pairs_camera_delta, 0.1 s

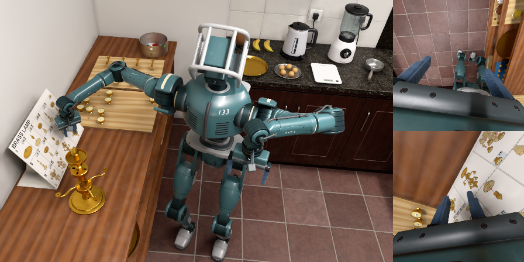R -622 8 1811, -15 61 78, -80 38 -46, 36. L 171 152 1260, -4 73 68, -93 -27 23, 110. Base. Camera 1407, 4 -73 -68

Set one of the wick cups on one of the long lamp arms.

R: position x=+4 y=-45 z=+53 rotation rx=+5.8 ry=-4.1 rz=+1.8 grip=+20 | L: position x=+0 y=+0 z=+0 | base forward=+0 left=+0 turn_left=+0.0
